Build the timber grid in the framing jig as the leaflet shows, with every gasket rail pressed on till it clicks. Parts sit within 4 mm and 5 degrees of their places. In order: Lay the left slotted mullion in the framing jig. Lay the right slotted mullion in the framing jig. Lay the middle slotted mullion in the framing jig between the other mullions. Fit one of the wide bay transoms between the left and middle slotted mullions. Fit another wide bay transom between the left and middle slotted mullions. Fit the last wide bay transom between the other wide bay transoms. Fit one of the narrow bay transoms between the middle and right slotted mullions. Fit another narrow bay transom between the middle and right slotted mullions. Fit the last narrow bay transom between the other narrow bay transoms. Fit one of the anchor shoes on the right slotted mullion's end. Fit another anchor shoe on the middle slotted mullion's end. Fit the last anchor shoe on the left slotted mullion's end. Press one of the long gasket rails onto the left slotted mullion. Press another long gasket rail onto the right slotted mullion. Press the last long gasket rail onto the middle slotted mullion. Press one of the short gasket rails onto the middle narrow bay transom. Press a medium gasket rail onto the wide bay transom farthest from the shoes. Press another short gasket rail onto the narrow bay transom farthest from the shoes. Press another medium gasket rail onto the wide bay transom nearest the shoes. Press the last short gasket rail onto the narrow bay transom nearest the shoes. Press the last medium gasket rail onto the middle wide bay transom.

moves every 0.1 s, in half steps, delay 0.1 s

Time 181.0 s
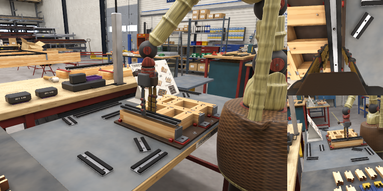C516 R504583477500600499434499425045e577439470

R502504498
R504506499
R502506500
R504506499
R504508499
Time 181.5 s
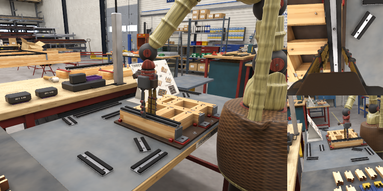C516 R504586477500600500434500425045e576440470

R504512499
R504518499
R504522499
R500496500
R502494500
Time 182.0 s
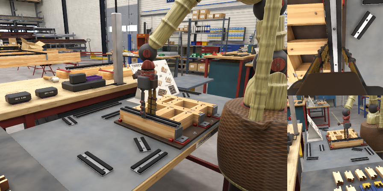C516 R504586477500600500434500425045e575441470

hold
hold
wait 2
R502496500500500500512
R504496499
hold
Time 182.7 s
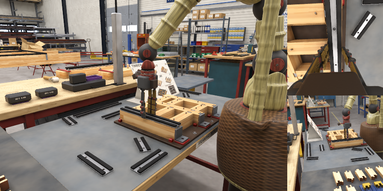C516 R504586477500600500434500425045e576440470

hold
hold
hold
hold
R504486501
R507468505500500502505
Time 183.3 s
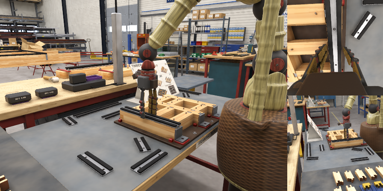C516 R504586477500600500434500425057e576440470

R517456528500502502500
R533458561500506500500
R545470586500516498500
R551484597500526498500
R551492599500536500500
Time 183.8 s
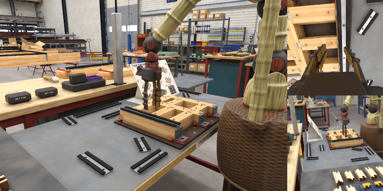C516 R509578488499600499430499429062e584435474

R553496599502546500500
R553496599502552500500
R553498597502552498500
R553498599502552498500
R551498599502554498500
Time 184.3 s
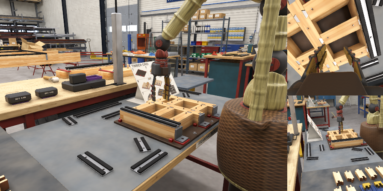C516 R522577514499600499407498462062e591434484

R553498599502554500500
R553498599502554500500
R553498599502552498500
R551498599502552498500
R551498599502554498500
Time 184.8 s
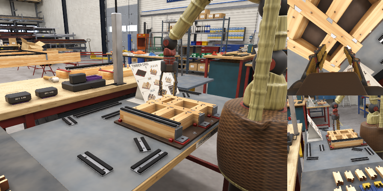C516 R535577540499600499400499509062e595434494

R551498599502554500500
R551498599502552500500
R553498599502552498500
R553498599502554498500
R551498599502554500500
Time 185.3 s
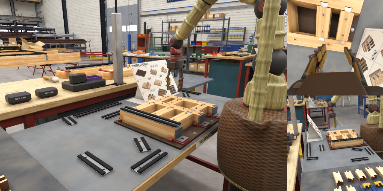C516 R548577566499600499416499554062e598437506

R551498599502554500500
R551498599502552498500
R551498599502552498500
R551500599502554500500
R551498599502554500500
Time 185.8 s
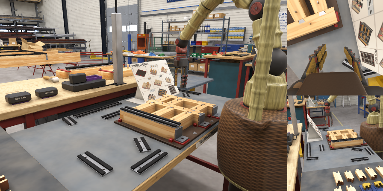C516 R561577592499600499450500587062e602443520

R553498599502552498500
R551498599502552498500
R549498597502552500500
R547498598502552500500
R545498598502552500500
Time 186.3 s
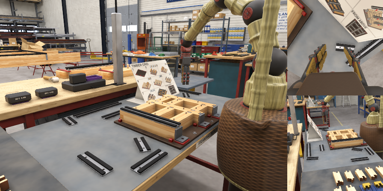C516 R574577618499600499496501600062e606451536

R541498601502552500500
R537498601502552500500
R531496602502550498500
R521496604502550498500
R500506597504544499500
